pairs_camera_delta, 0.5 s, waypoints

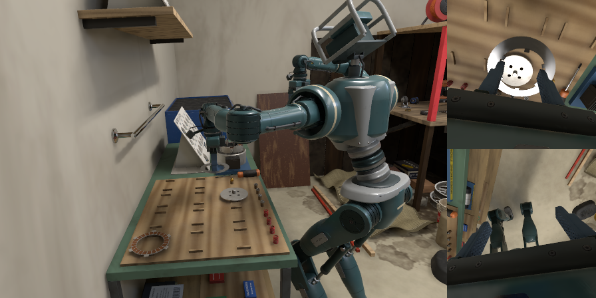R 380 -223 1456, 5 95 30, 79 -22 57, 110. L -34 63 1101, 5 95 29, -4 -29 96, 56. Base. Camera 536, -5 -95 -30

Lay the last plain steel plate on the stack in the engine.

R: position x=+0 y=+0 z=+0 | L: position x=+25 y=-70 z=+128 rotation rx=+0.0 ry=-0.4 rz=-0.1 grip=+3 | base forward=+0 left=+0 turn_left=+0.0
